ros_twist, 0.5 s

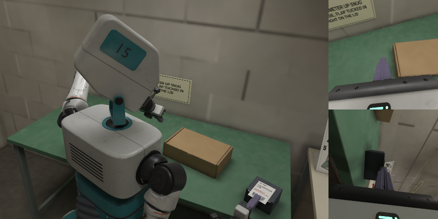R 442 -417 75, 100 -4 2, -2 0 100, 0. L 521 172 179, 67 9 -74, 14 -99 0, 0. Camera -456 -604 901, 70 54 -47, 63 -77 5

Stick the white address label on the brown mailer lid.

right_twist: {linear: {x: -0.005, y: 0.001, z: 0.024}, angular: {x: 0.00, y: 0.00, z: 0.00}}
right_gripper: {position: 0.002}
left_twist: {linear: {x: 0.001, y: 0.000, z: -0.001}, angular: {x: 0.00, y: 0.00, z: 0.00}}
left_gripper: {position: 0.000}
